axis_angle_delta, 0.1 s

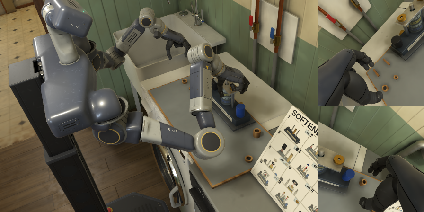R 557 -127 1075, 1 0 -100, 98 -19 1, 60, tips 15 9 124, 24 84 125, 7 85 125, -10 41 66, -21 39 59. L 505 252 1065, 0 0 -100, -97 26 0, 60, tips 15 -9 124, 24 -84 125, 7 -85 126, -10 -40 66, -21 -40 59. Base. Camera 44 -940 1839, 20 74 -64, 92 -37 -15

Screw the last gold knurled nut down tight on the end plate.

right position: -3.0 -4.0 0.7; rotation: -0.22 0.96 0.15 0.4; gripper: 6.0; thumb: 0.0 0.0 0.0; index: 0.0 -0.1 0.0; middle: 0.0 0.0 0.0; ring: 0.0 0.0 -0.1; little: 0.0 0.0 0.0
left position: 0.0 0.0 0.0; gripper: 6.0; thumb: 0.0 0.0 0.0; index: 0.0 0.0 0.0; middle: 0.0 0.1 0.0; ring: 0.0 0.0 0.0; little: -0.1 0.0 0.0
